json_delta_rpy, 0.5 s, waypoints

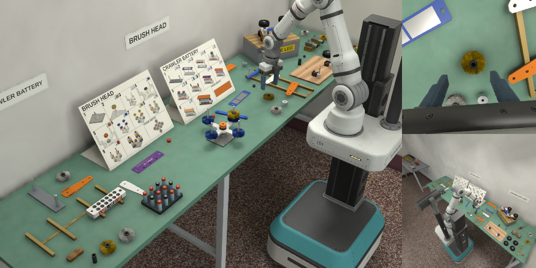R -26 -423 81, 1 0 -100, -97 26 -1, 68. Base. Camera 1761 606 1239, -63 -51 -58, -63 78 0

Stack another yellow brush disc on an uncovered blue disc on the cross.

{"arm": {"position": {"x": -11.3, "y": -2.4, "z": -30.4}, "rotation": {"roll": 0.1, "pitch": 0.1, "yaw": -0.2}}, "base": {"forward": -0.1, "left": 0.0, "turn_left": 0.0}}
